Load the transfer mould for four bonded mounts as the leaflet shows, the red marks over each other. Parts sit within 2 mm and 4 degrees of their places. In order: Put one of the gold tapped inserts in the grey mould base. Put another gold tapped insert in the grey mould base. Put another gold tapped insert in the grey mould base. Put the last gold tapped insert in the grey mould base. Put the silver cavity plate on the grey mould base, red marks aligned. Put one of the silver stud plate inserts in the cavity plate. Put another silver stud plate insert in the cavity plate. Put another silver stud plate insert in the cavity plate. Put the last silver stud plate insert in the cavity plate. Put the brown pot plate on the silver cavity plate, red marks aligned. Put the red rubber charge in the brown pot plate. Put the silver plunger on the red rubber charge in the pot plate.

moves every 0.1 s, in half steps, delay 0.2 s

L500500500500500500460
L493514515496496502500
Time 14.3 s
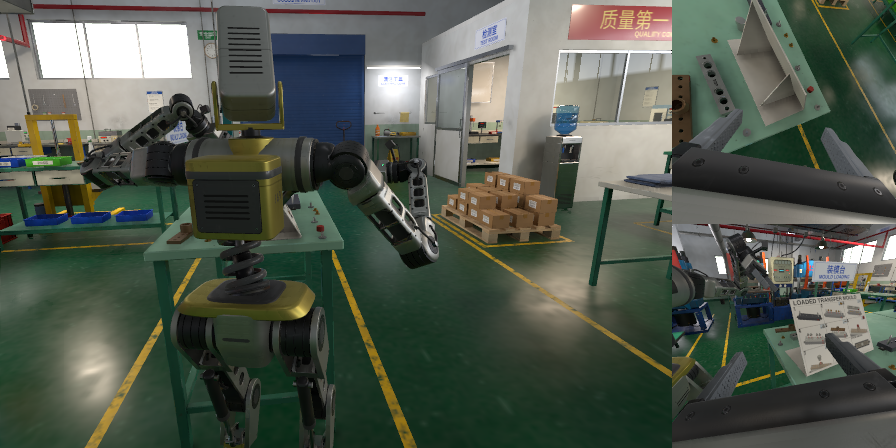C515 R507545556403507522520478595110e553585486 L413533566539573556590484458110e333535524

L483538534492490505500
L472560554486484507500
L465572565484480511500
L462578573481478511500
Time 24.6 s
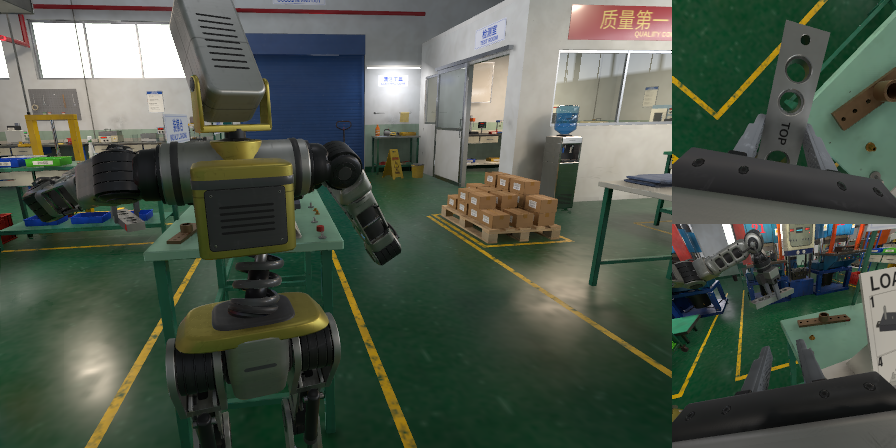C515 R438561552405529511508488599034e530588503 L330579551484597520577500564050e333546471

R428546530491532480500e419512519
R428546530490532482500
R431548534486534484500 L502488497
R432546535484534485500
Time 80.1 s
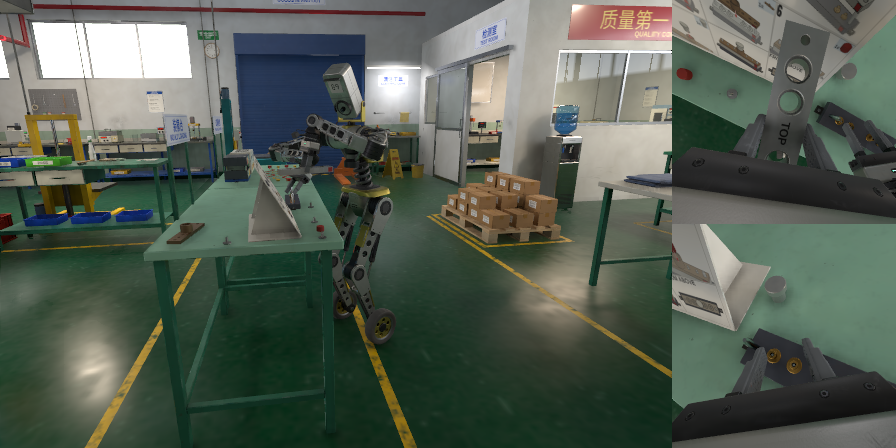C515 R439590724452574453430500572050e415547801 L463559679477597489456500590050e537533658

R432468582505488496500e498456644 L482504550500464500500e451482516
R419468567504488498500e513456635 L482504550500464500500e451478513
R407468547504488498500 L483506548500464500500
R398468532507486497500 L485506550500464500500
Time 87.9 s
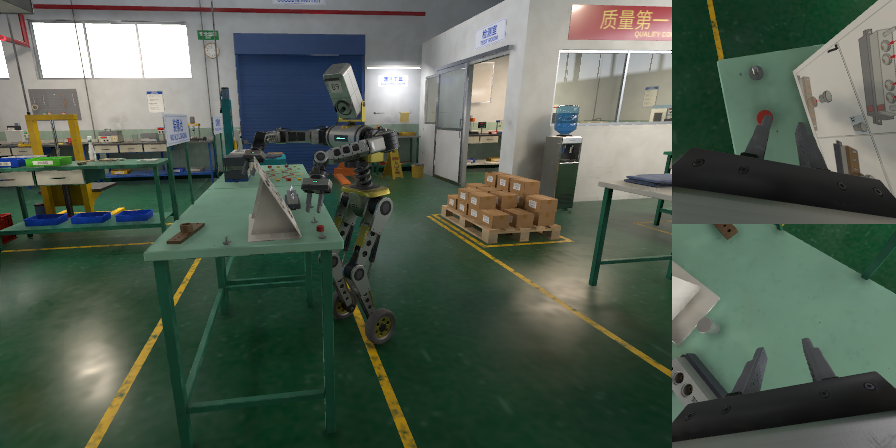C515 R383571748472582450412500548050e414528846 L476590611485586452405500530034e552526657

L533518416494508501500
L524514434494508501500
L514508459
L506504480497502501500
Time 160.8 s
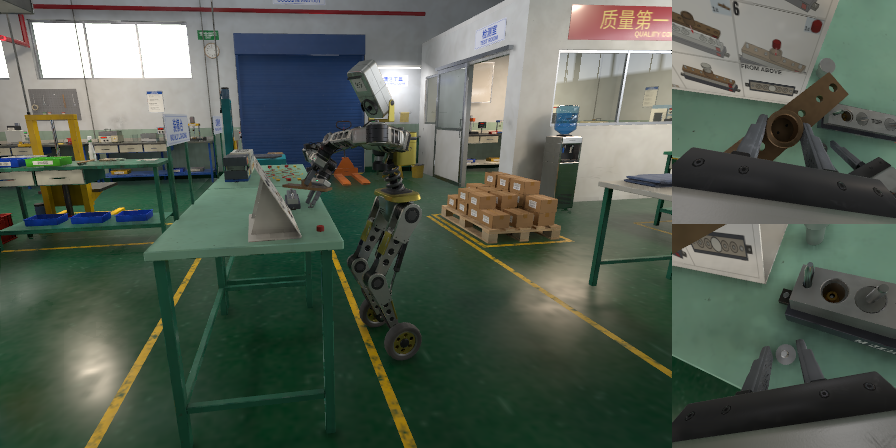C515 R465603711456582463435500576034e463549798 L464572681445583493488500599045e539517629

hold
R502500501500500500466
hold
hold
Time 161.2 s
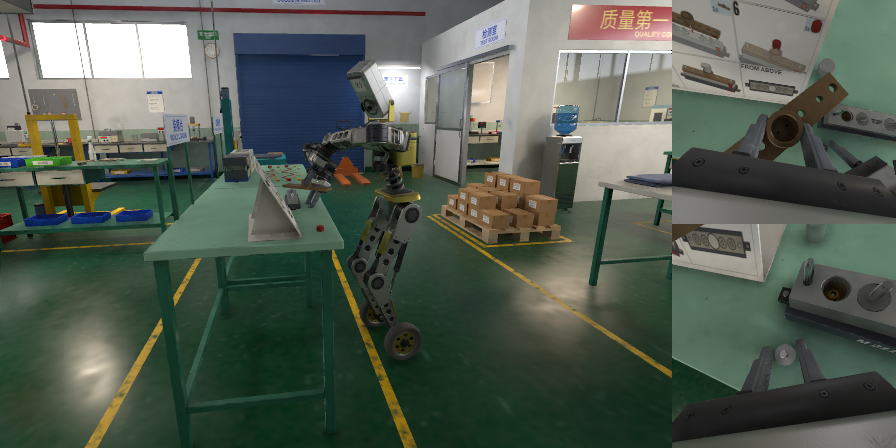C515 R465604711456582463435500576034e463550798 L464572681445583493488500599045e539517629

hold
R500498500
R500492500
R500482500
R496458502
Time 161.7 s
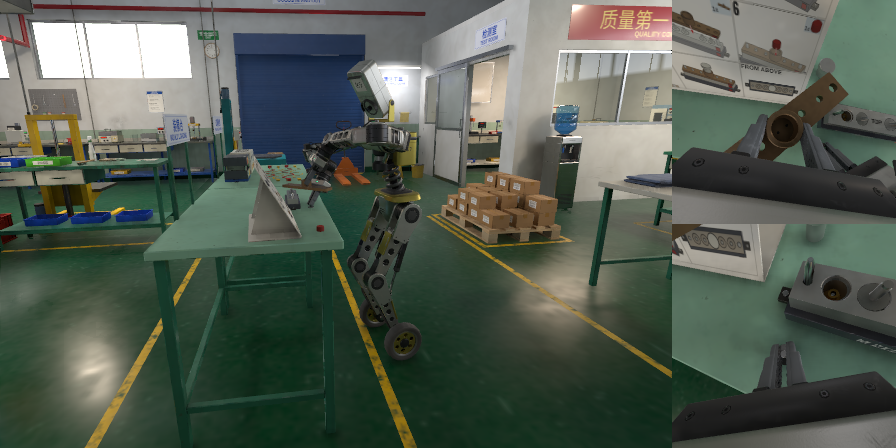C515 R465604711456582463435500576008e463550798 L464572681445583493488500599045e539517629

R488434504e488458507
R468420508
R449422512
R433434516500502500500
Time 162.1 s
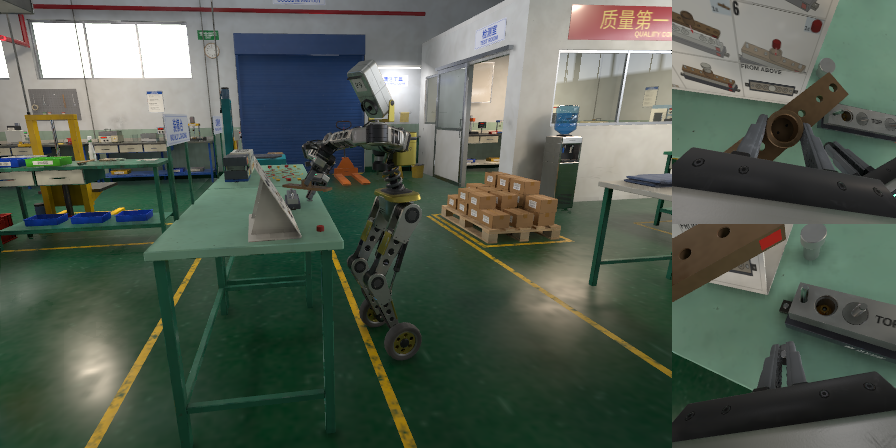C515 R463594712456582463435500576008e462545799 L464572681445583493488500599045e539517629

R425452516
R433484516
R448512514
R470530509
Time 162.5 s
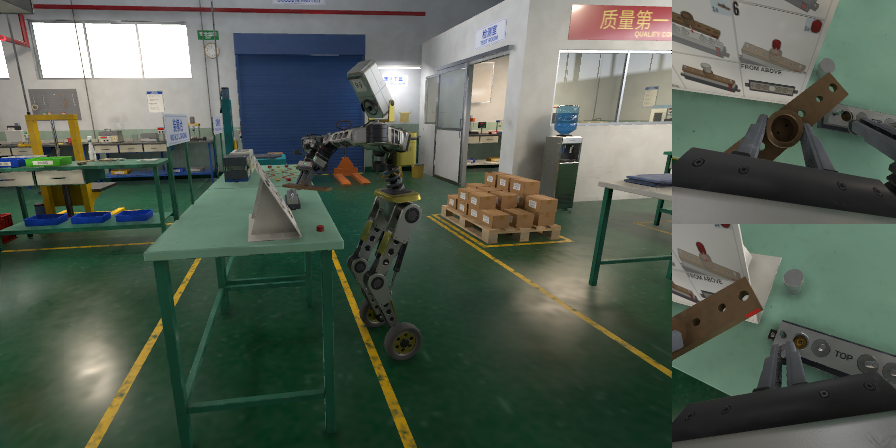C515 R449582715456582464436500577008e461537805 L464572681445583493488500599045e539517629

R485534505
R494530501
R499522502
R502510501
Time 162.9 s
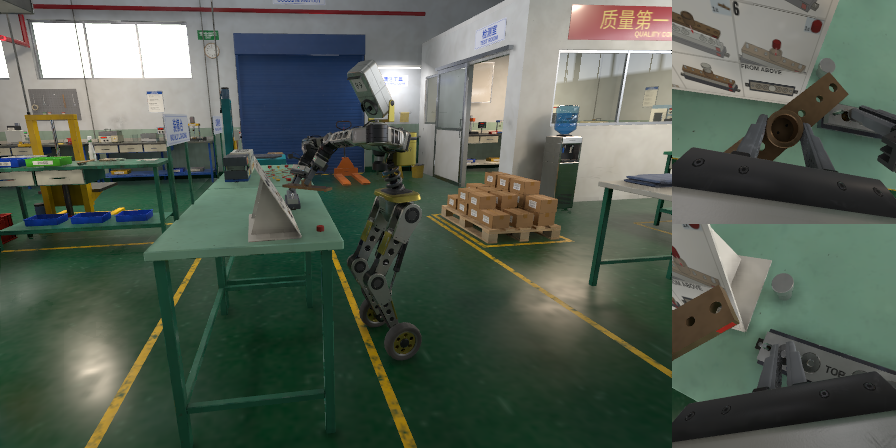C515 R443588716456582464436500577008e461539808 L464572681445583493488500599045e539517629

hold
hold
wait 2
R501504498
R501510498
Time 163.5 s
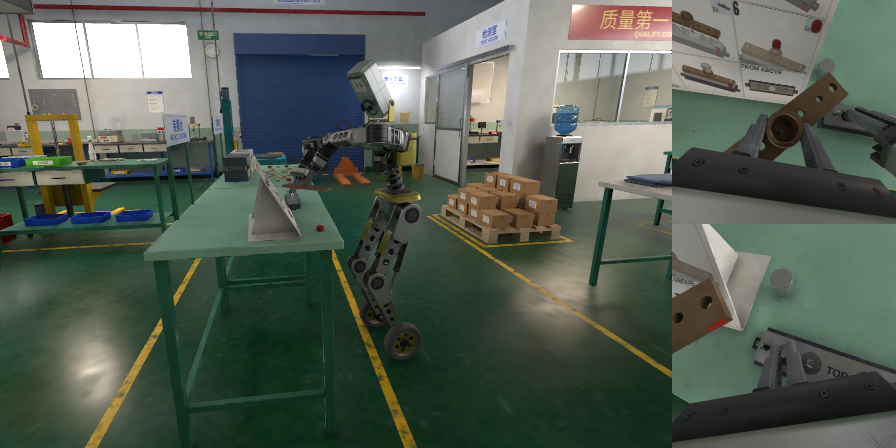C515 R443590716456582463436500577008e462541808 L464572681445583493488500599045e539517629

R501514498e499500497
R502516501
R502518501
R502526501
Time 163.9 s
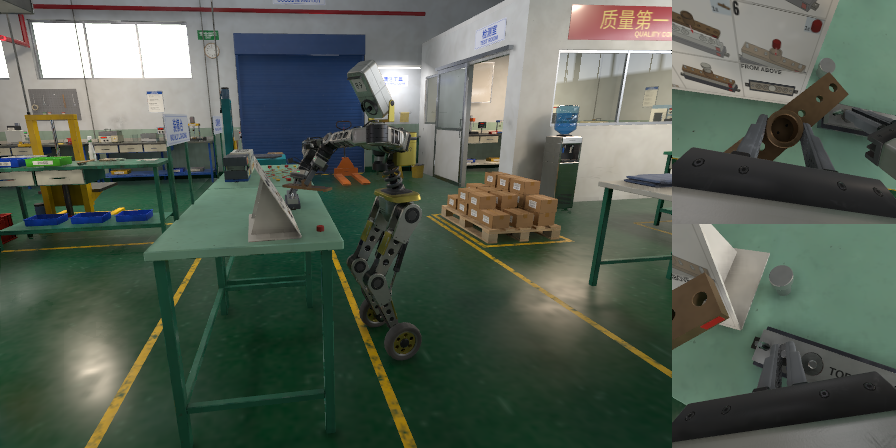C515 R443592716456582463436500577008e462541808 L464572681445583493488500599045e539518629

R502528501
hold
R502518501
R502510501
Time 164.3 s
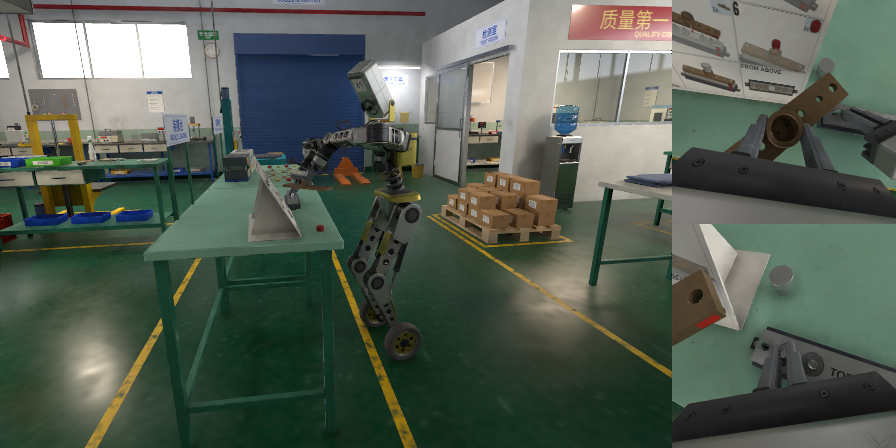C515 R443593716455581462436500577008e462542808 L464572681445583493488500599045e539517629

R502508501
hold
hold
R502508501503500499511
hold
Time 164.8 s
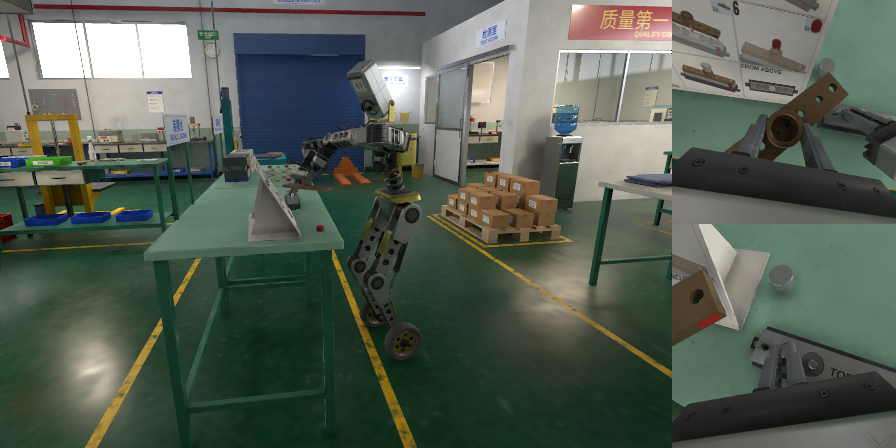C515 R443593716455581463436500577008e462542808 L464572681445583493488500599045e539518629

R501504498501500498500
hold
R500490500
R500466500
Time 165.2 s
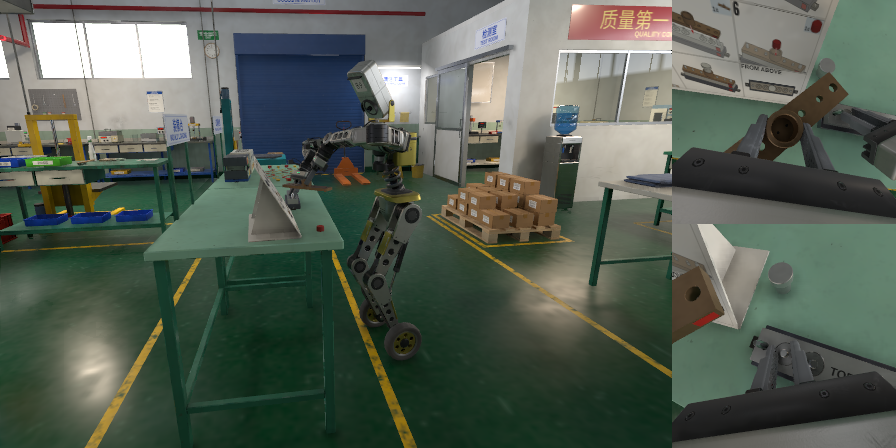C515 R443594716456582463436500577019e462542808 L464572681445583493488500599045e539518629

R492448512500500500531
R482448536
R465456561500498500500
R456466579500496500500
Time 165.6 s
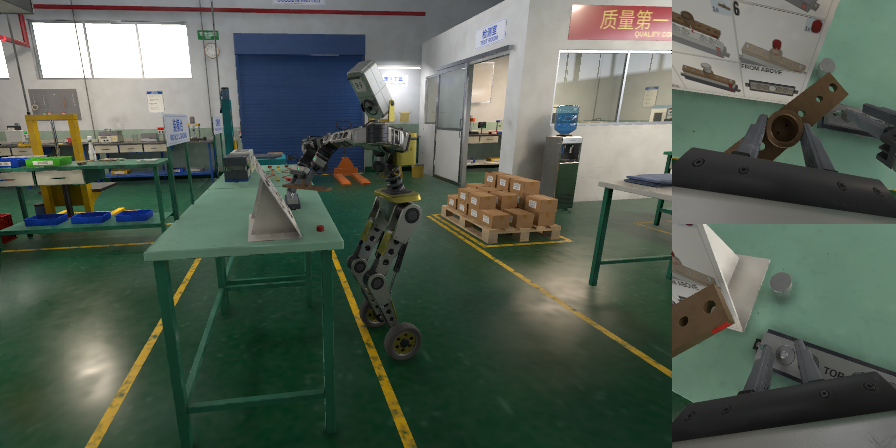C515 R442587717456582464436500577045e461539809 L464572681445583493488500599045e539518629

R450470589500496500500e522472588 L497494515499506502500
R450472592501496498500 L488494537499516502500
R447472592 L475496560500526500500
R447472592500496500500 L469496573502532501500e453496529
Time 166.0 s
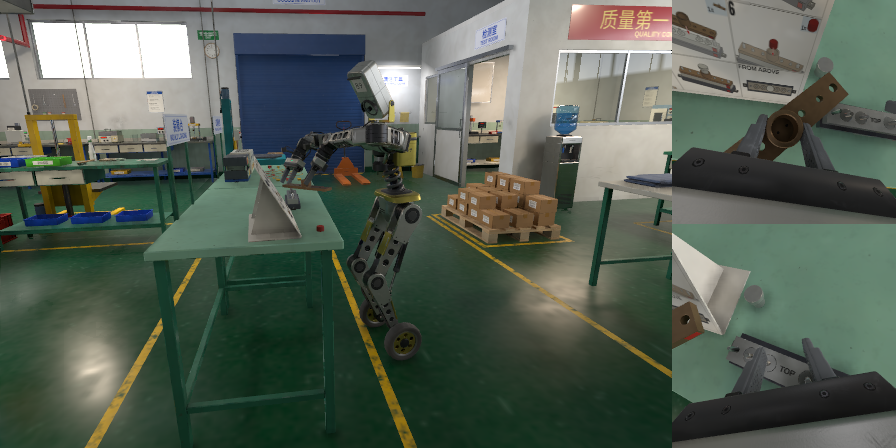C515 R432579734457582463434500575050e464534824 L463573683445583495491500600045e538518629

R452476588500496500500 L468498579501536503500e451498532
R457476577500496500500 L471496579501538503500e457498529
R466482559 L471498579499538502500e453502536
R478488538 L466496585501536503500e447502545
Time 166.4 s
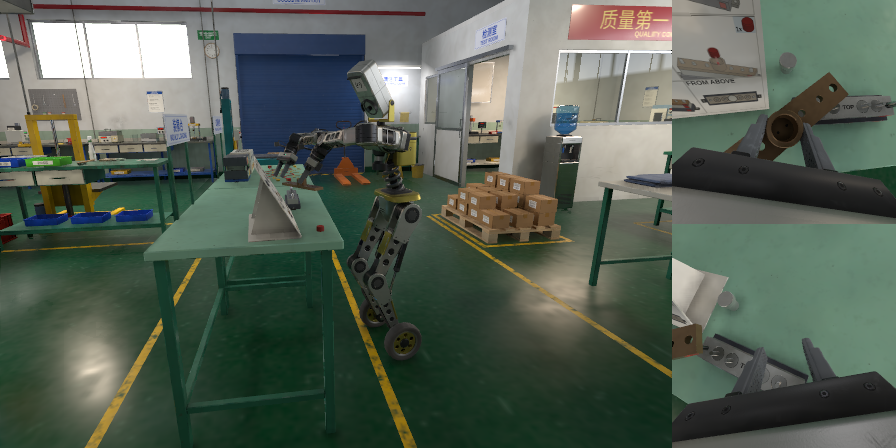C515 R421574753459582462432500573050e471530840 L456574698445583508515500599045e529518634

R490494520 L464496593501536503500e447500549
L465498594502538501500e447502556
R501498503 L465496591502538501500e448510559
L465496587502536501500e453512558
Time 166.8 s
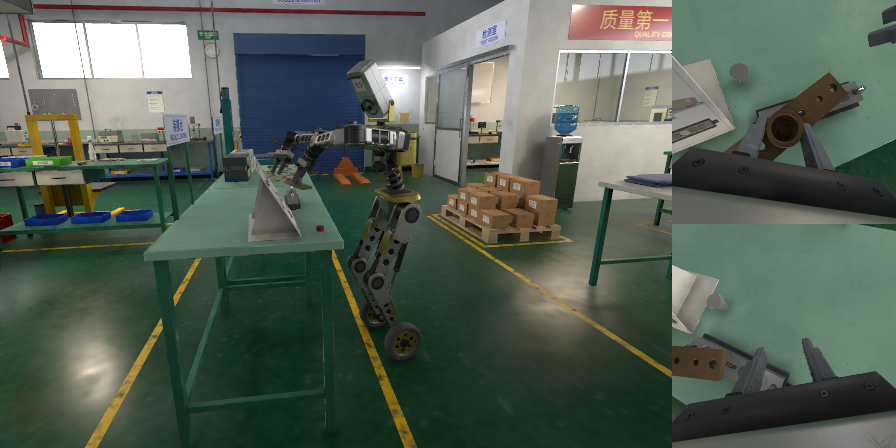C515 R417572760459583461431500573050e475529845 L448575717449583523541500591045e518519643

L472500573501532503500e462514552
L481508552501524503500e476512537
R501498498500498500500 L490510530502514501500
L497512512
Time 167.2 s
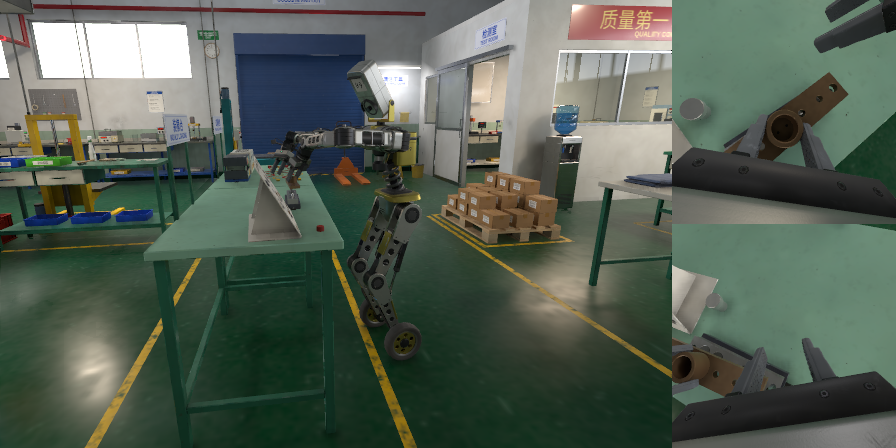C515 R417572760459583461432500573050e475529845 L442577734457583535563500578045e508522655

L501508503
L503502499
hold
L503492499
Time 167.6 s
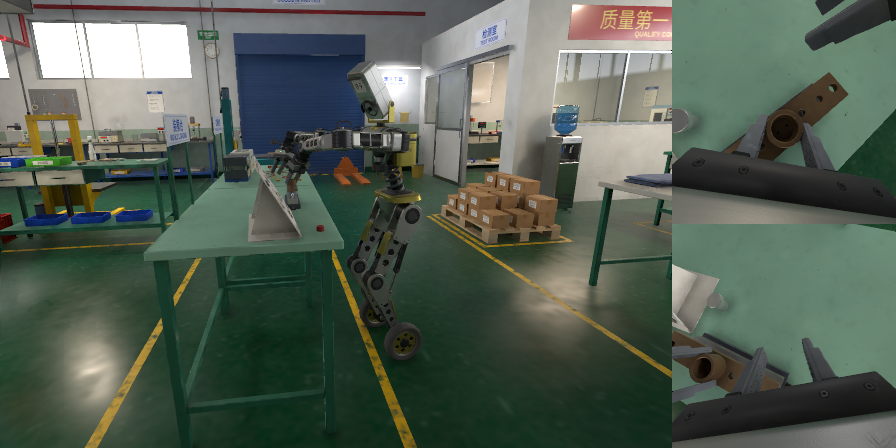C515 R417572760459583461431500572050e475530845 L440580737458583537566500575045e506524659

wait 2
Re500490500 L500498500
L501502503501502503500
L502510501
L503516499
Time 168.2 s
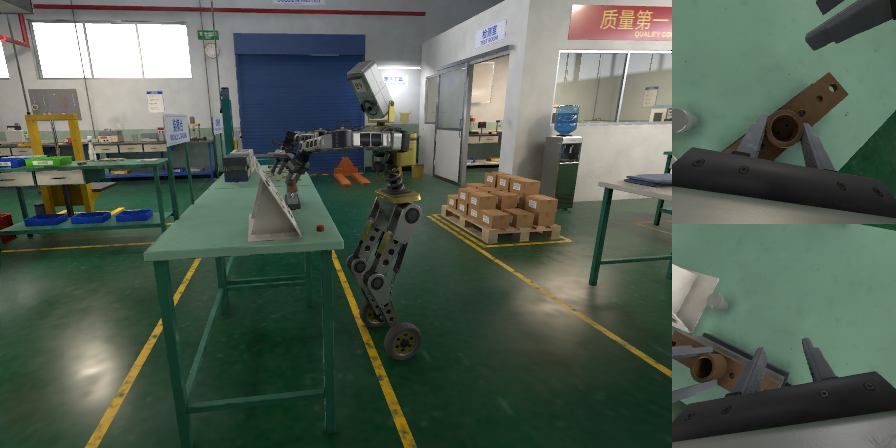C515 R417572760459583461431500572050e475529845 L440581737458583537566500575045e506524659

L501522498
L503526499
L503524499
L501512498
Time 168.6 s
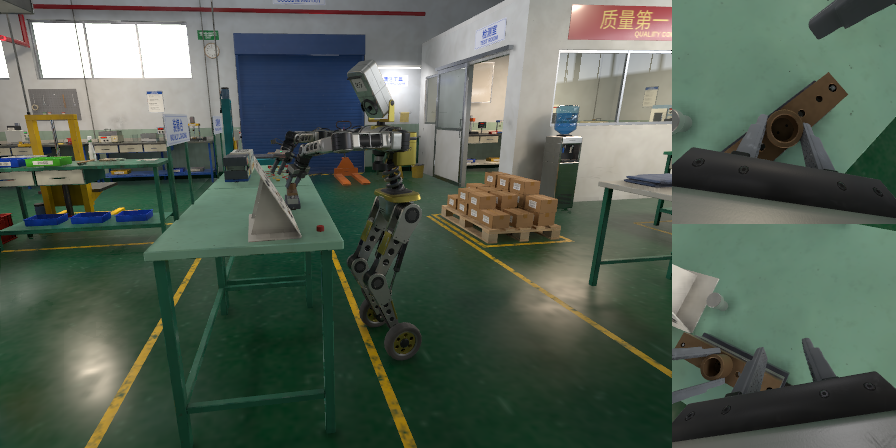C515 R417572760459583461431500572050e475529845 L440586737458583537567500575045e505526659

L503502499
hold
hold
L500506500500500500510
hold
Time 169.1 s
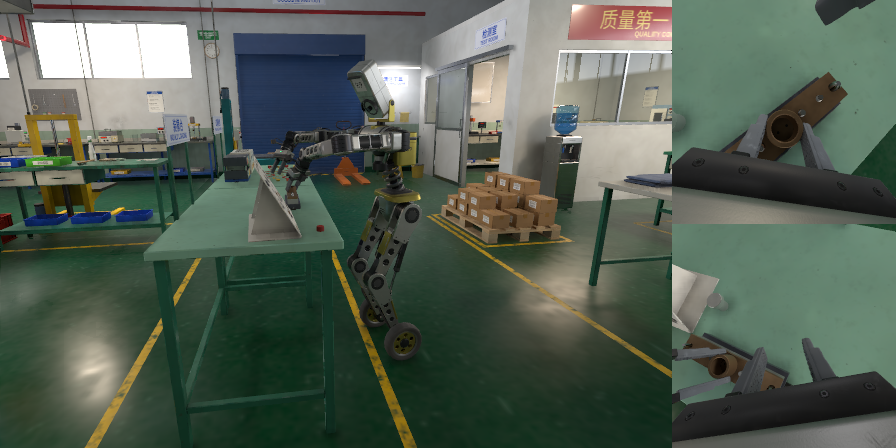C515 R417572760459583461431500572050e475529845 L440589737458582538567500574045e505529659

hold
hold
L501492498
L501476498
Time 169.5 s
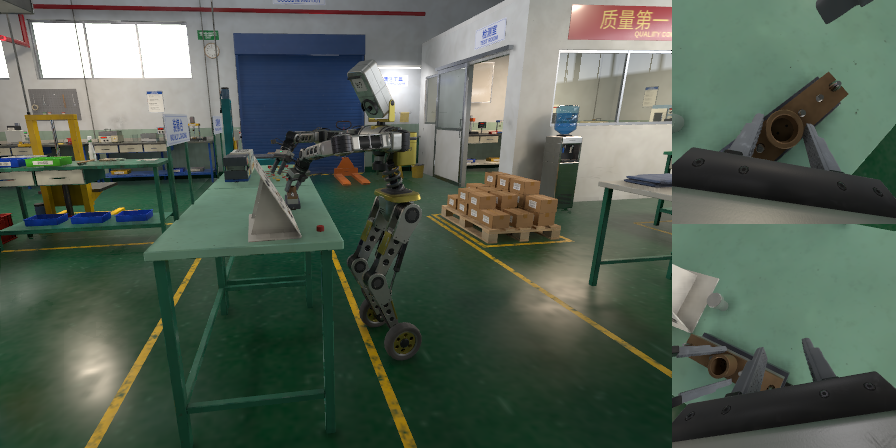C515 R417572760459583461431500572050e475529845 L440590737458582538567500574055e505529659

L500466500
L502466501
L504470486498496499494
L512474460499488497500
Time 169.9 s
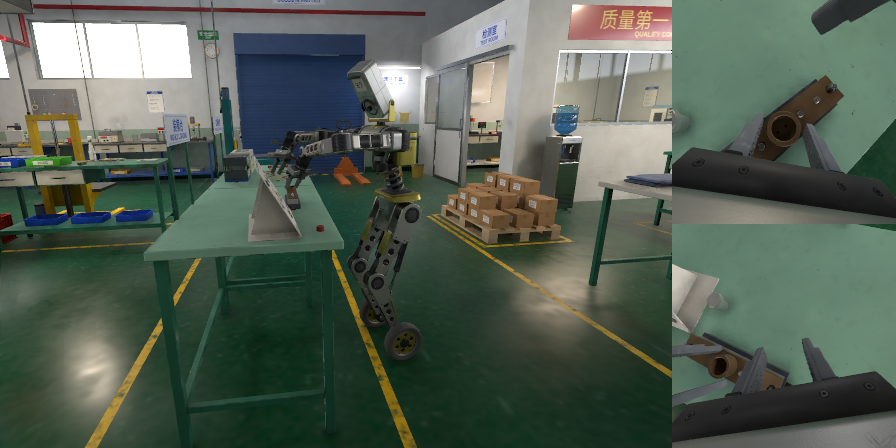C515 R417572760459583461431500572050e475529845 L440586737458582538567500574055e505527659

L520486432501480498500e530480453
Re500500500 L527502410500474500500e545484438
L530514398500470500500
L531518396499470497500
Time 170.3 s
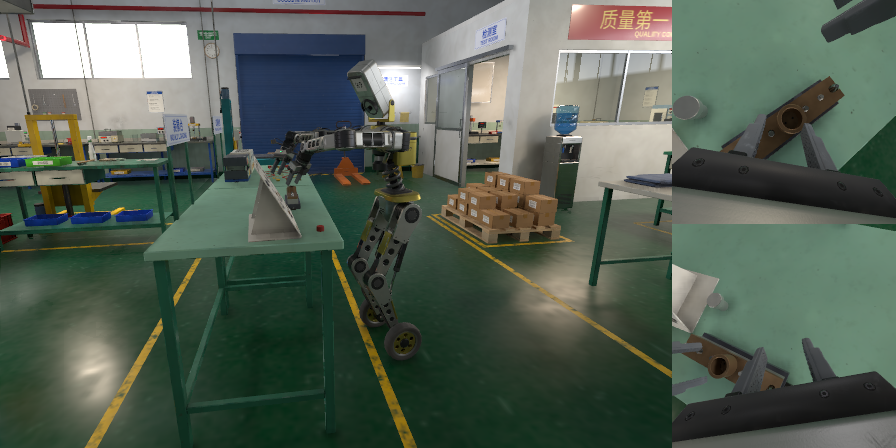C515 R417572760459583461431500572050e475528845 L443581729456583534561500580049e509523653

L531512396499470497500
L533514397498470499500
L532516395498470499500e566504450
L532516395499470497500e568500454
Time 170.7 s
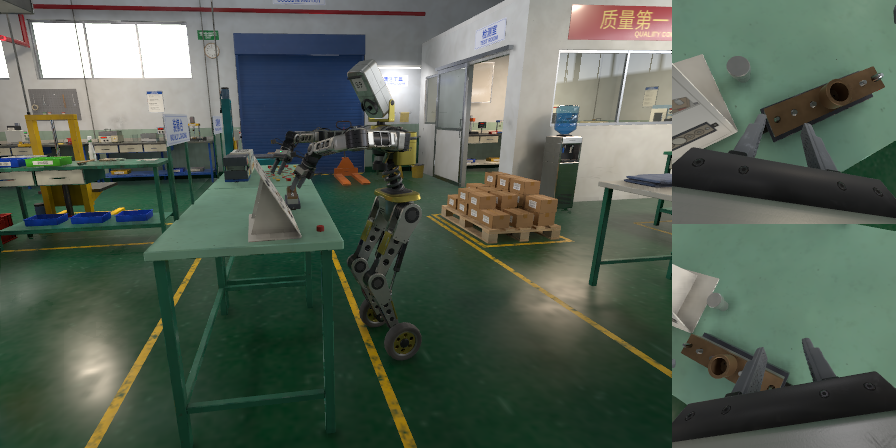C515 R417572760459583461431500572050e475529845 L449583708450583524542499591049e521523639

L531514396499470497500e567502460
L533514397498472499500e569504464
L534518396498472499500e571510467
L534516396499470497500e571506472
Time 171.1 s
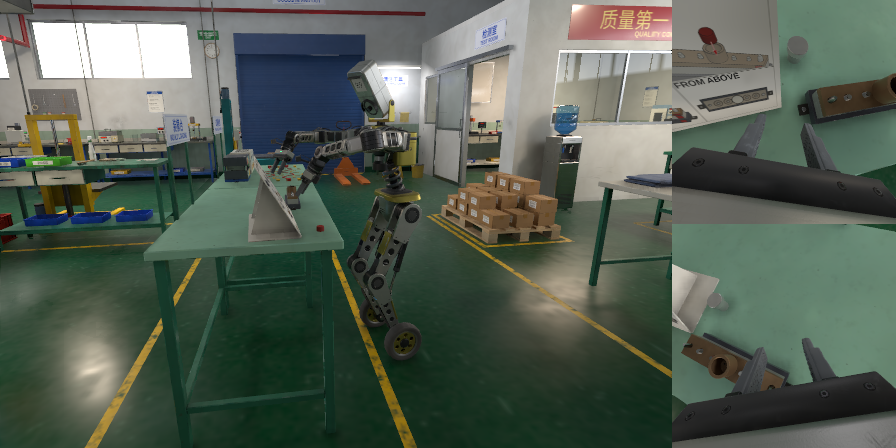C515 R417572760459583461431500572050e475529845 L456586685447584512521499598049e536524629

L534514396499468497500e567508477
L534514396498468499500e563508484
L534516396498468499500e565506485
L534516396501468498500e559504490
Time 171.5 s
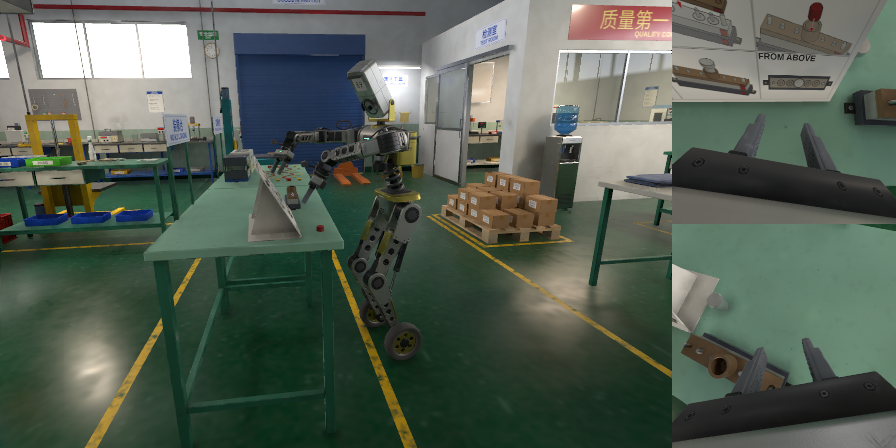C515 R417572760459583461431500572050e475529845 L463590663446584500499500600049e551526623

L532514395501470498500
L534514396499470497500
L536514397498470499500
L536514397500470500500
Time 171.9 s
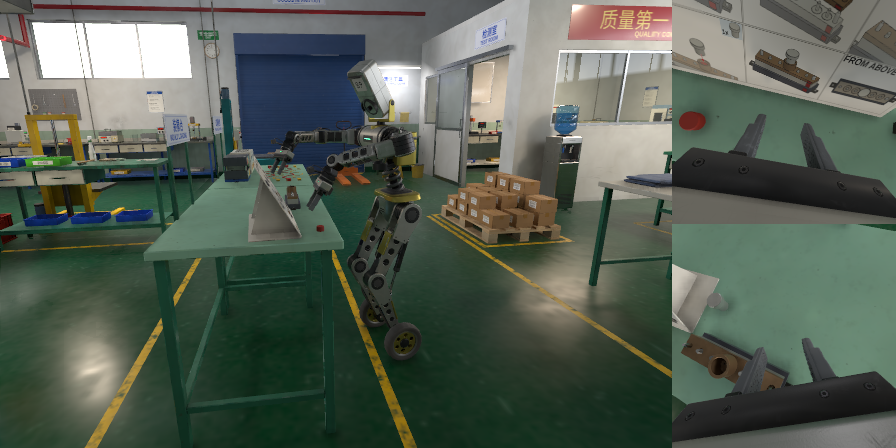C515 R417572760459583461431500572050e475529845 L471593641449585488476499597049e563527621

L534514403501472498500
L529512414499474497500
R500500500 L522510433498480499500
L516506458500488500500
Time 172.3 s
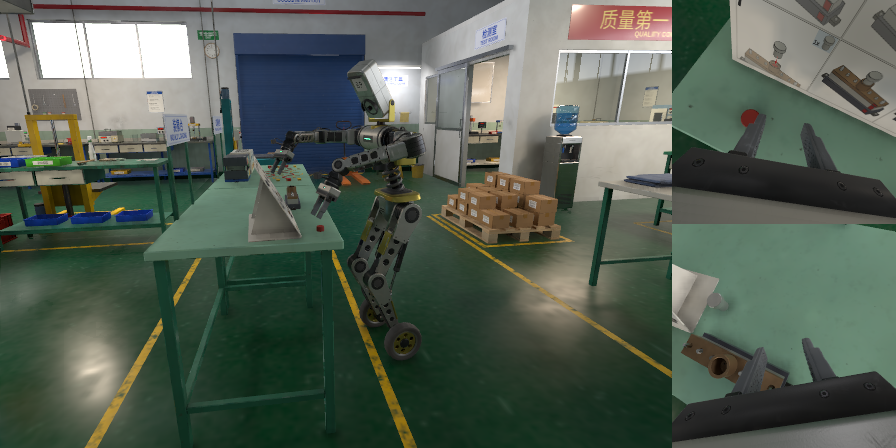C515 R417572760459583461431500572050e475529845 L478596619453586478456499590049e572529621

L507502478500494500500
L503500492
hold
hold
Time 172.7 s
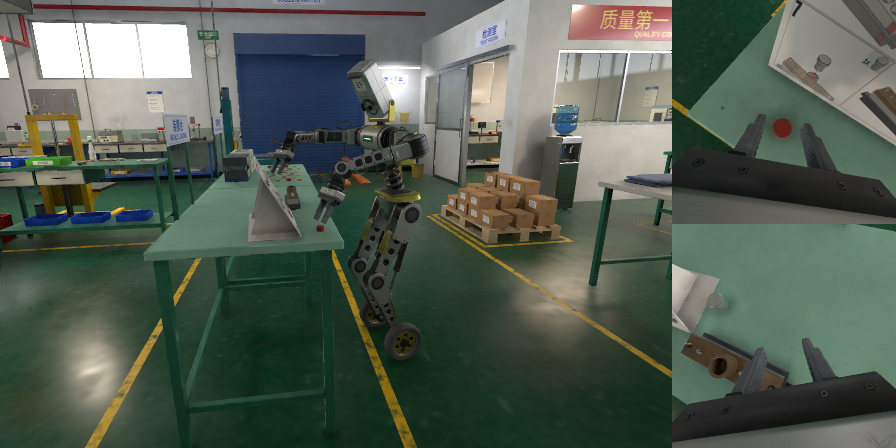C515 R417572760459583461431500572050e475529845 L482598609456586473447500585049e575529621

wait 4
L498502499
hold
hold
hold
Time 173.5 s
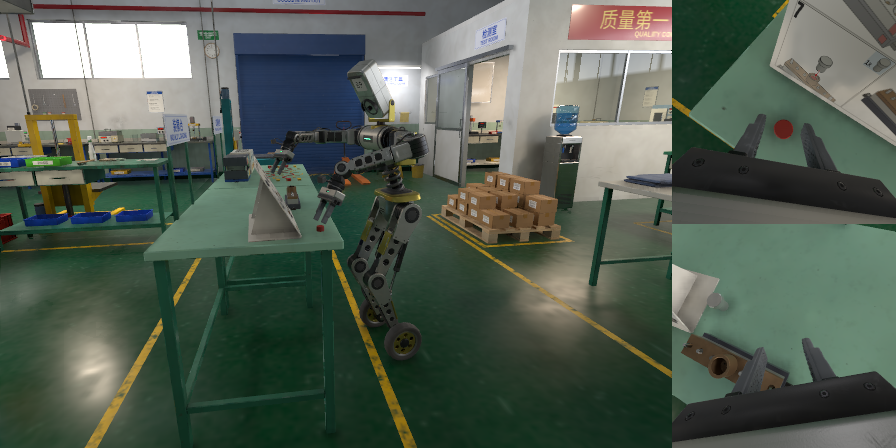C515 R417572760459583461431500572050e475529845 L482598609456586472447500585049e575529621

L497512501
L493524503499498502500
L494526501e487500499
L497516501e491496499
L499506497
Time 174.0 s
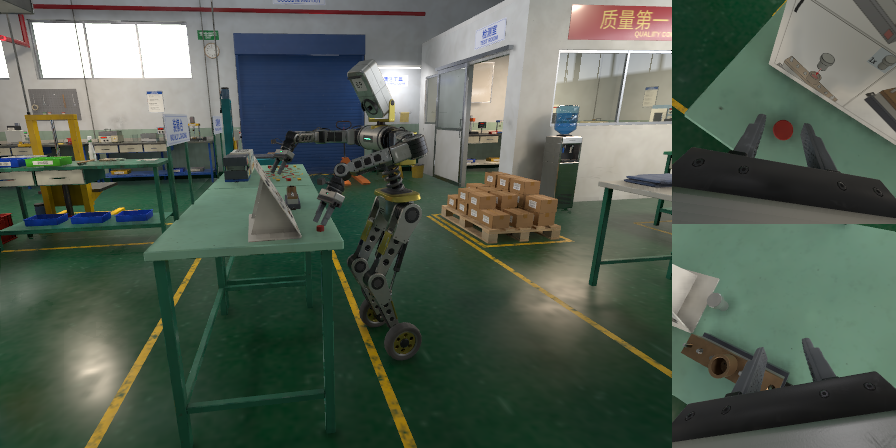C515 R417572760459583461431500572050e475529845 L481600609456586472446500584049e573530621

L500504500
hold
L499500502500502500475
hold
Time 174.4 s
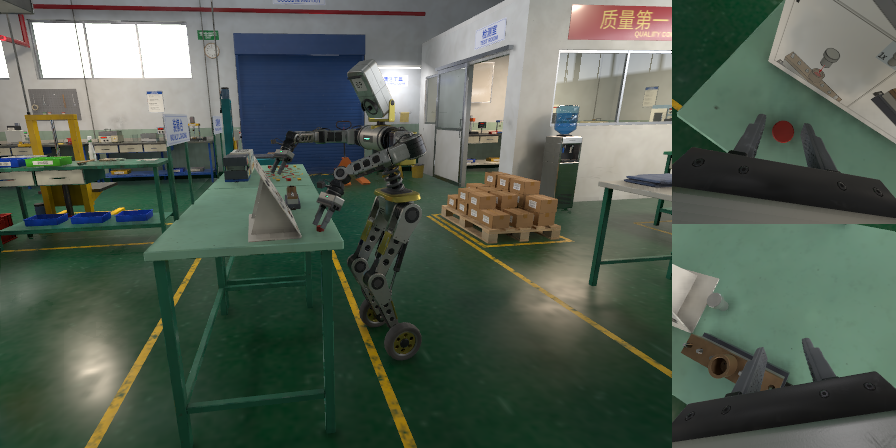C515 R417572760459583461431500572050e475529845 L481603609456585472446500584049e572529621

hold
hold
L501498498
L501494498
